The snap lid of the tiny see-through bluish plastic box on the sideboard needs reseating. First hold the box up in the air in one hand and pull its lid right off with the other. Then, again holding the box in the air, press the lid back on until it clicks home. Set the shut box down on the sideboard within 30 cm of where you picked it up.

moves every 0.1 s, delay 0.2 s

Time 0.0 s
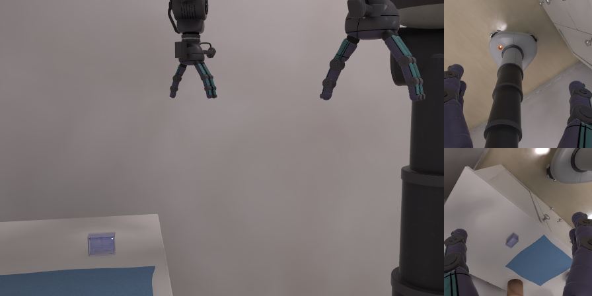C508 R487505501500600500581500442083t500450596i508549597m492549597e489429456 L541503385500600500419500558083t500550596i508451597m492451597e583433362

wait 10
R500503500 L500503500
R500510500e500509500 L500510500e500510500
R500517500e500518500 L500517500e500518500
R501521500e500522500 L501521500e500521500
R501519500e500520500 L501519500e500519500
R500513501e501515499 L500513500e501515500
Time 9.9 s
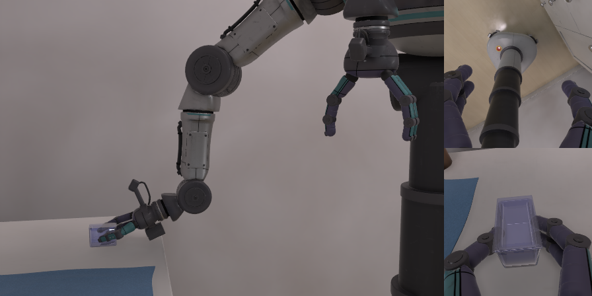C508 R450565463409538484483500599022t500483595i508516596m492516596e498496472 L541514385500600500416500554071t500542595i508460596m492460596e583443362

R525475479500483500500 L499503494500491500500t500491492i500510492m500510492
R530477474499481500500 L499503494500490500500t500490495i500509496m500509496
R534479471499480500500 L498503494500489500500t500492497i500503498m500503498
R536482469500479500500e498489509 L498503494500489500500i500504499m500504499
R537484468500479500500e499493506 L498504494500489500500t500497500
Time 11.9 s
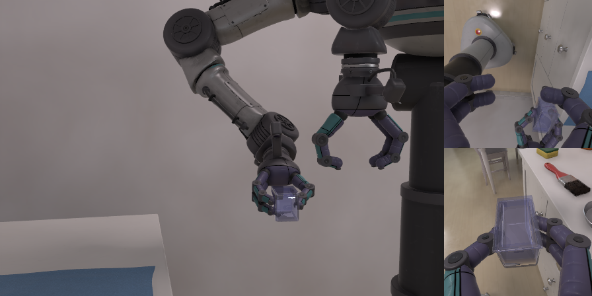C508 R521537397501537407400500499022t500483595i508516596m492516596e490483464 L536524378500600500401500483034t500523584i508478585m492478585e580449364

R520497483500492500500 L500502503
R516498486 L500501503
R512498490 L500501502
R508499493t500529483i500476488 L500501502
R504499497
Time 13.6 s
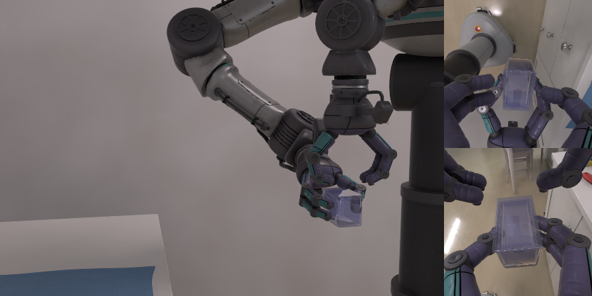C508 R534536386515537408401500484022t500483595i508516596m492516596e492485450 L535529382501600500402501482034t500523584i508478585m492478585e576453366

L500505500
L500503500
hold
hold
L500500501
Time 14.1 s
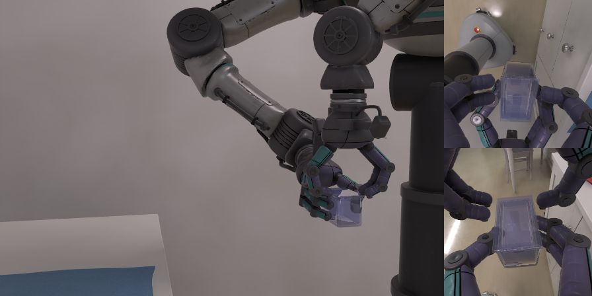C508 R534536386515537408401500484022t500483595i508516596m492516596e492485450 L535533382501600499402500482034t500523584i508478585m492478585e575455367

hold
Li500501500m500501500
L501501500
Lt500498499i500503499m500503499
Lt500498500i500503500m500503500
Lt500495500i500506500m500506500
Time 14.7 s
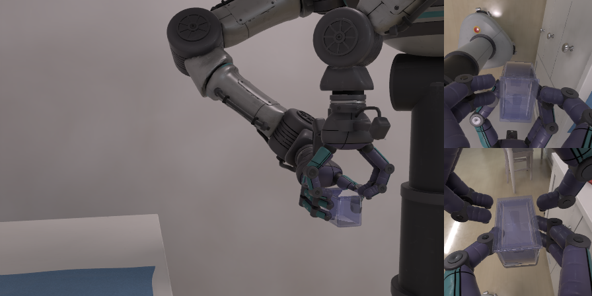C508 R534536386515537408401500484022t500483595i508516596m492516596e492485450 L535533383501600499402500482033t500523584i508478585m492478585e575456367

Lt500492500
Lt500494500i500505500m500505500
Lt500501499i500501499m500501499
Lt500499498i500503498m500503498
Lt500496497i500505498m500505498
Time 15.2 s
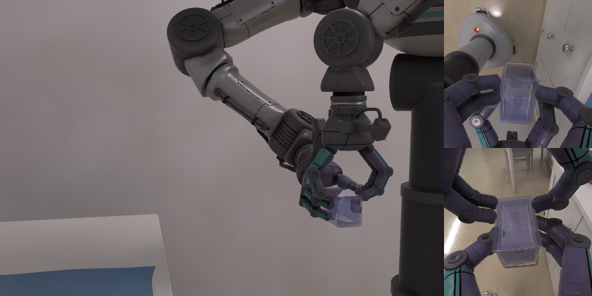C508 R534536386515537408401500483022t500483595i508516596m492516596e492485450 L535533383501600499402500482025t500519585i508482585m492482585e575456367

Lt500494497i500505498
Lt500493497i500506498m500506498
Lt500493498
hold
hold
hold
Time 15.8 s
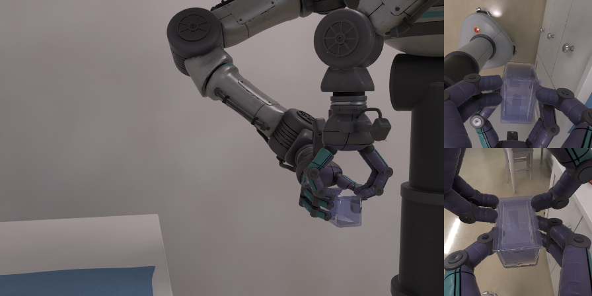C508 R534536386515537408401500484022t500483595i508516596m492516596e492485450 L535533383501600499402500482024t500519583i508484584m492484584e575456367

L501499500
L501498500
L500498500
L500498500
L500498501
L500498500t500496498i500503499m500503499
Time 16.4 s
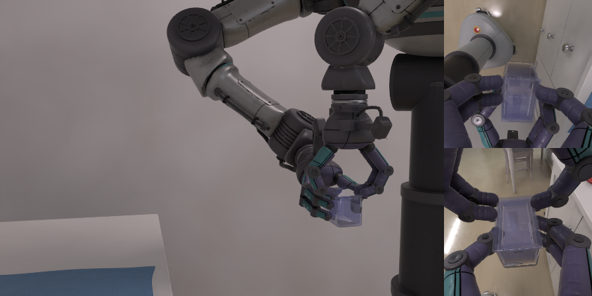C508 R534536386515537408401500484022t500483595i508516596m492516596e492485450 L535533382501600499402500482024t500519584i508484584m492484584e575455367

L500497500
hold
L500497500
hold
L500497500
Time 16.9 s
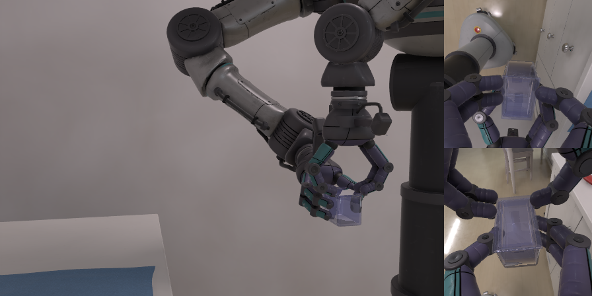C508 R534536386515537408401500484022t500483595i508516596m492516596e492485450 L535532383501600499402501482024t500519585i508484584m492484584e576455367

L500496501
Rt500528484i500475488m500475488 L500496501
L501495500
L501494499
L500491499
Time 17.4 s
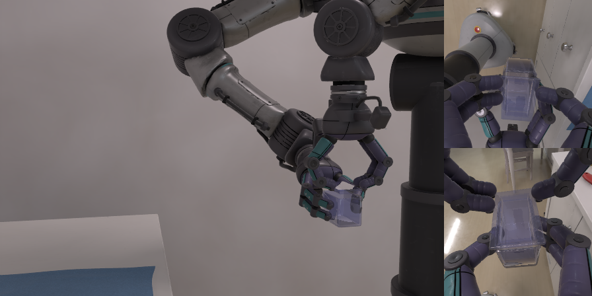C508 R534536386515537408401500484022t500483595i508516596m492516596e492485450 L535530383501600499402500482024t500519584i508484584m492484584e576454367

L500487498
L501485495
L502485493
L502489494
L501492495
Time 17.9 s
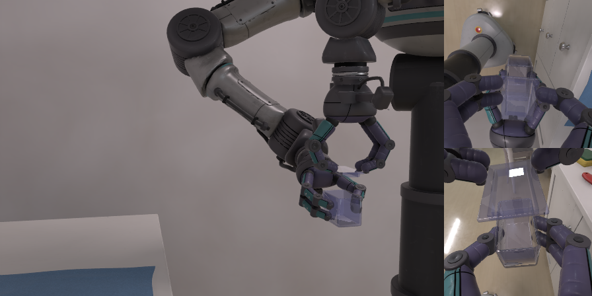C508 R534536386515537408401500483022t500483595i508516596m492516596e492485450 L535525381501600499402500482024t500519584i508484584m492484585e577450366

hold
hold
hold
L500501501
L500503503500500499500
L499507505501500498500
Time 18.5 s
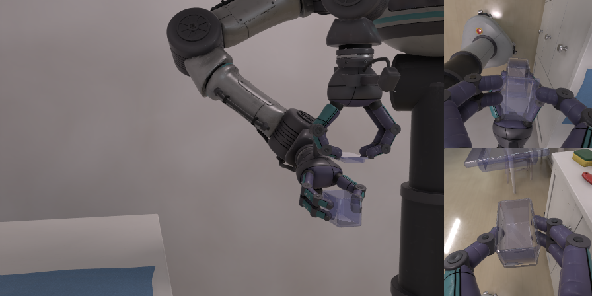C508 R534536386515537408401500484022t500483595i508516596m492516596e492485450 L535521379501600499402500482024t500519584i508484584m492484585e579448365

L499509506501500497500
L499510505500500497500
L499510504500500497500
L499510503
L500509502
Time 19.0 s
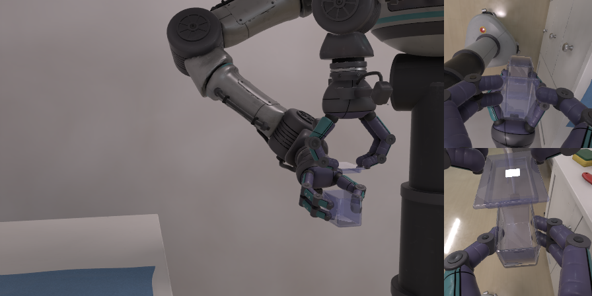C508 R534536386515537408401500484022t500483595i508516596m492516596e492485450 L535525382505600499402504482024t500519584i508484584m492484585e577451366

L501508500
L501507500
L500505500
L500504500
L500503500
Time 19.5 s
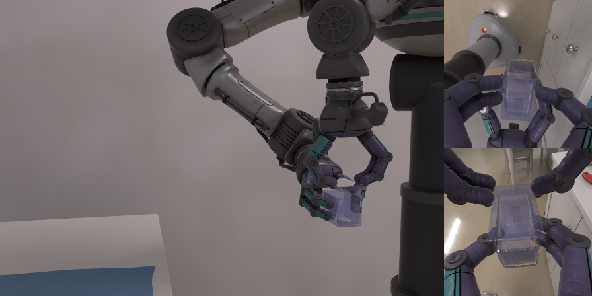C508 R534536386515537408401500484022t500483595i508516596m492516596e492485450 L535530382506600500402506482024t500519584i508484584m492484585e575455367

L500502500t500497499i500502500m500502500
Lt500499500i500501500m500501500
Lt500501500i500499500m500499500
hold
Lt500502500i500499500m500499500
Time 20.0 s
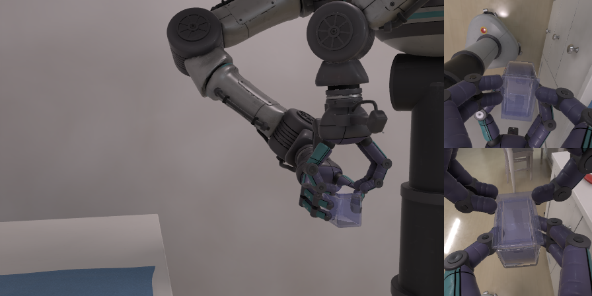C508 R534536386515537408401500484022t500483595i508516596m492516596e492485450 L535531382506600500402506482024t500519584i508484585m492484585e575456367

Lt500503500i500497500m500497500
Lt500504500i500494500m500494500
hold
hold
hold
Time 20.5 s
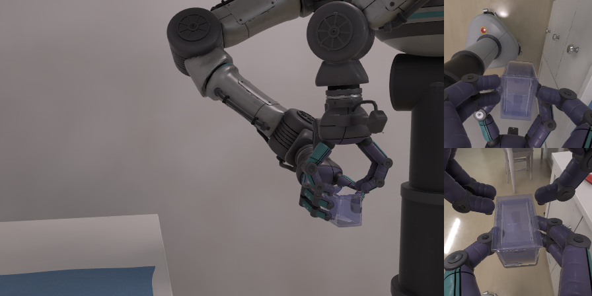C508 R534536386515537408401500483022t500483595i508516596m492516596e492485450 L535531382506600500402506482029t500522584i508481585m492481585e575456367

hold
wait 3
L500499503500500501500
L499498506500500503500
L499498508500500504500
L499498507500500503500
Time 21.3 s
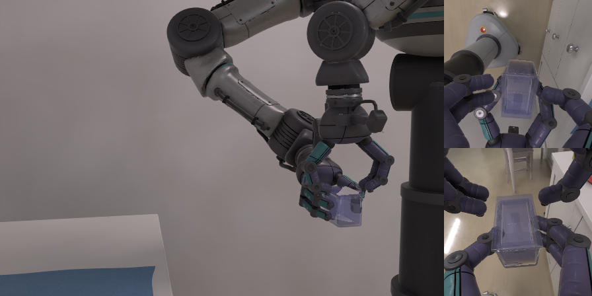C508 R534536386515537408401500484022t500483595i508516596m492516596e492485450 L535531383505600500402505482035t500524584i508477585m492477585e575456368

L499498504
L500499502500500501500
hold
Lt500497500i500502500m500502500
Lt500494500i500505500m500505500
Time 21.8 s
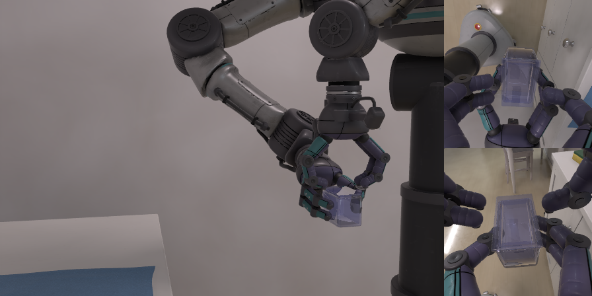C508 R534536386515537408401500484022t500483595i508516596m492516596e492485450 L534530385501600500402501482035t500524584i508477585m492477585e575454368

Lt500493500i500509500m500509500
Lt500492500i500506500m500505500
Lt500493500i500505500m500505500
Lt500500499i500505500m500505500
Lt500501500i500504500
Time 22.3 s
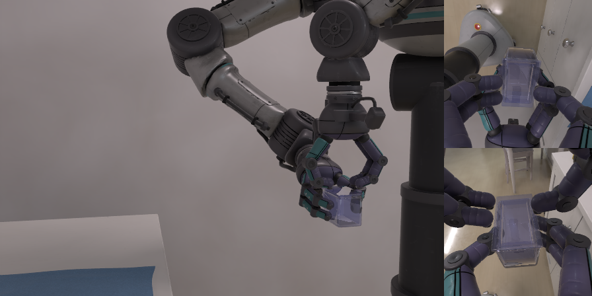C508 R534536386515537408401500484022t500483595i508516596m492516596e492485450 L534530385501600500402501482021t500516584i508484585m492484585e575454368

Lt500499500
Lt500497500
Lt500499499i500502499m500502499
L500500500t500499500i500501500m500501500
L500501500t500499500i500500501m500499500
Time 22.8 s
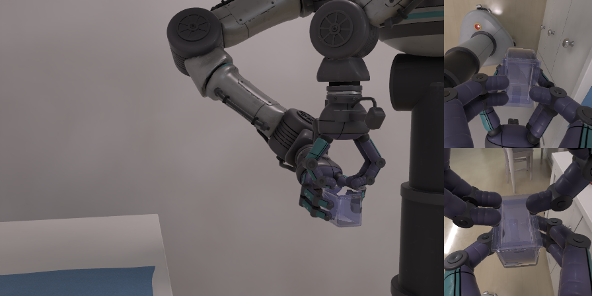C508 R534536386515537408401500484022t500483595i508516596m492516596e492485450 L534530385501600500402501482014t500514584i508488585m492488585e575454368

L500503500i500499500m500499500
L500505500
L500505500
L500506500
L501507500i500500501m500500501
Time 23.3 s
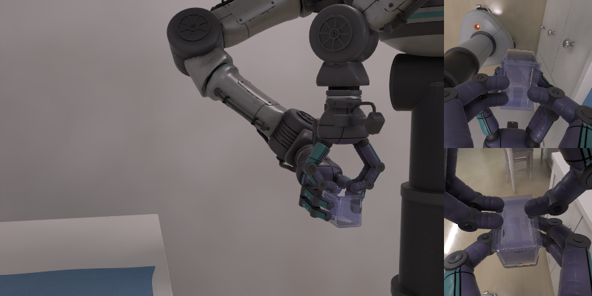C508 R534536386515537409401500484022t500483595i508516596m492516596e492485450 L534532385501600500402501482013t500513584i508488584m492488584e575455368

L501507500t500500501
L501507500t500499500i500501500m500501500
Lt500497499i500503499m500503499
Lt500495499m500504499
Li500504500
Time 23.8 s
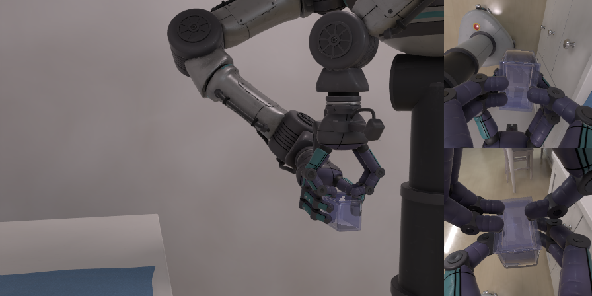C508 R534537386515538409401500484022t500483595i508516596m492516596e492485450 L534533385501600500402501482013t500512582i508488583m492488583e574456368

hold
Li500501502
L500500500t500502502m500499502
L501495500t500503503i500498503m500498503
Rt500528485i500475487m500475487 L501488498t500504503i500497503
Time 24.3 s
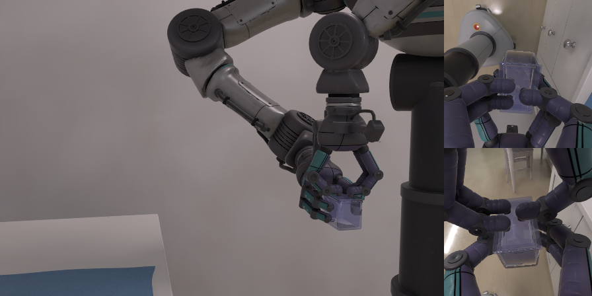C508 R534536386515537409401500484022t500483595i508516596m492516596e492485450 L534533385501600500402501482003t500506580i508493581m492492581e574457368

R499500502 L501482496m500498502
R496501505 L502478491t500506502i500494502m500495502
R491502508 L503478487t500512502i500488502m500488502
R486502513500501500500 L503481483t500515500i500484501m500484501
R481502517500503500500 L503485479t500514500i500486500m500486500
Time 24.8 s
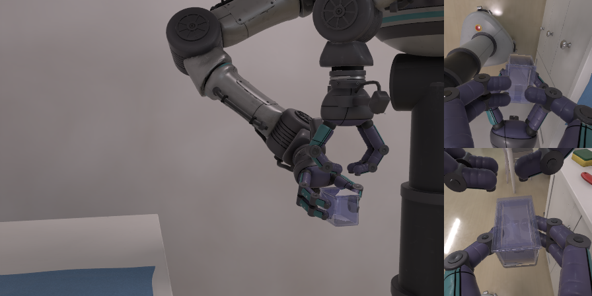C508 R533536387515537408401500484022t500483595i508516596m492516596e491485451 L535525382501600500402501482012t500512584i508488584m492489584e577452366

R477503521500508500500 L504488477
R473504525500514500500 L505490477
R468504529500518500500 L504492479
R464505532500521500500e501498531 L504494481
R462506535500522500500 L503495486
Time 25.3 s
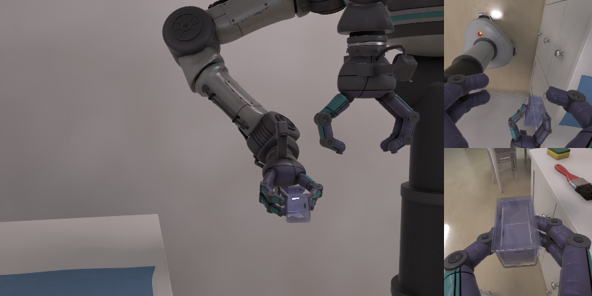C508 R521538398501537407400500499022t500483595i508516596m492516596e490483461 L536518371501600500402501482043t500527584i508473585m492474585e583448361

R461506536500523500500 L502497491
R461506536500523500500
R461507535500523500500 L500500499
R461508535500523500500
R461509535500523500500
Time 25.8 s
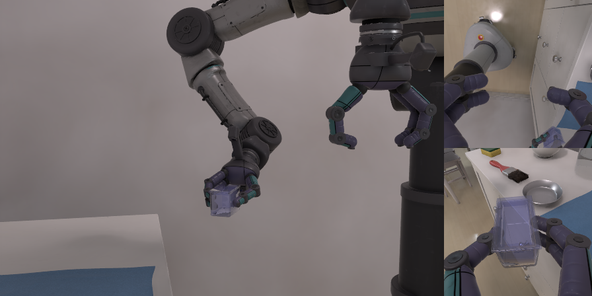C508 R500541417464537414408500539022t500483595i508516596m492516596e491480475 L537517366501600500402501482044t500528584i508473585m492473585e586448359

R461509535501523500500
R460510535501523500500
R461511534500523500500
R461513534500523500500
R463514533500522500500
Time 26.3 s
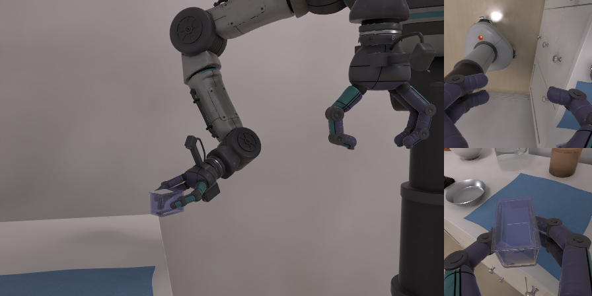C508 R478546437432538437432500573022t500483595i508516596m492516596e492479480 L537517366501600500402501482044t500528584i508473585m492473585e586448359

R465514531500521500500e503509499
R468515528500520500500e504512498
R471516525500519500500
R475517521500517500500
R478518518500514500500
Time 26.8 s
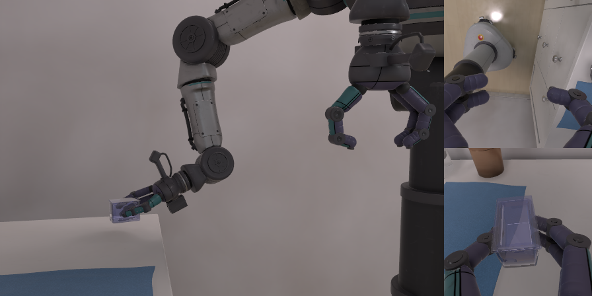C508 R460554454413538467465500594022t500483595i508516596m492516596e493483480 L537517366501600500402501482044t500528584i508473585m492473585e586448359

R483519515500510500500
R487519512501506500500
R491517508
R494515505500501500500
R497512503
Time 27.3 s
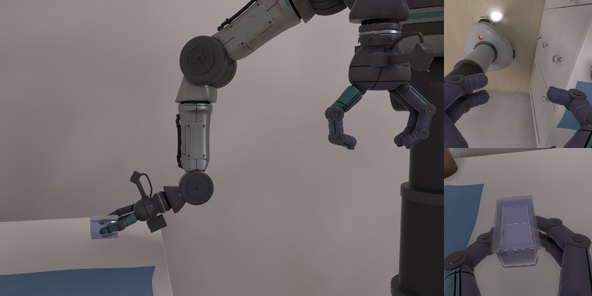C508 R450564463409537485483500599022t500483595i508516596m492516596e496492474 L537517366501600500402501482044t500528584i508473585m492473585e586448359

R500509501
R501505500
hold
R500500500
hold
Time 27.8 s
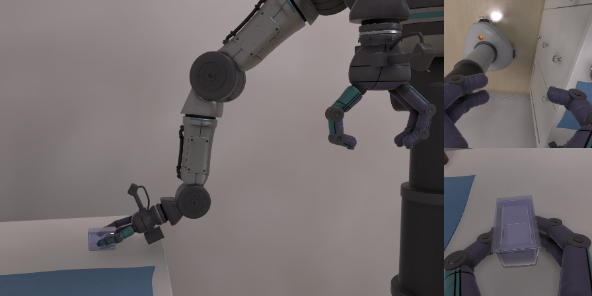C508 R449569464408537485484500599022t500483595i508516596m492516596e500498471 L537517366501600500402501482044t500528584i508473585m492473585e586448359

hold
R500501500
R500503500
R500504500
R500504500
R500503500
R500503501
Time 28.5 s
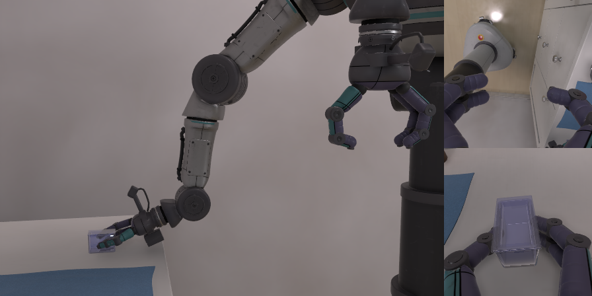C508 R449570464408537485484500599022t500483595i508516596m492516596e501500471 L537517366501600500402501482044t500528584i508473585m492473585e586448359

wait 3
Rt500523490i500481492m500481492
Rt500508498i500493498m500493498
Rt500499500i500501500m500501500
hold
Ri500501500m500501500
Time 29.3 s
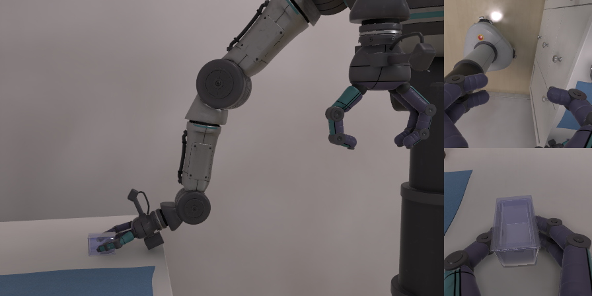C508 R449571464408537485484500599024t500481596i508517596m492517596e503501470 L537517366501600500402501482044t500528584i508473585m492473585e586448359

Rt500500499
Rt500498500i500502500m500502500
Rt500493500i500508500m500508500
Rt500491500i500508500m500508500
Rt500494500
Rt500498500
hold
R501499500t500499500i500502500m500502500
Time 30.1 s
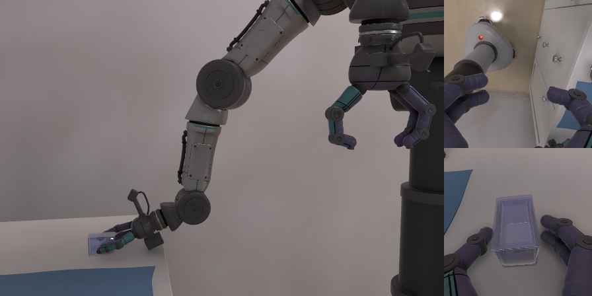C508 R449571464409537485484500599041t500473595i508525596m492525596e503501470 L537517366501600500402501482044t500528584i508473585m492473585e586448359

R504498501t500495500i500505500m500505500
R507496501t500492500i500509500m500509500
R512494502t500489500i500511500m500511500
R516491503
R520487504
